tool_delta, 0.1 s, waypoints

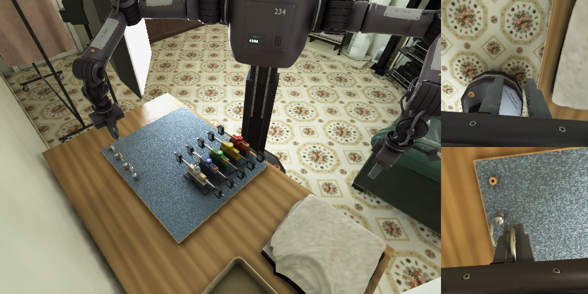R -431 659 696, 1 100 -1, 73 0 68, 4. L 513 614 472, 0 100 0, -72 0 -70, 29. Base. Camera 1542, 0 73 69, 100 0 0

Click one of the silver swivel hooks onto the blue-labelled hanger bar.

R435533480499502501496 L501500499500500500500 B501500500
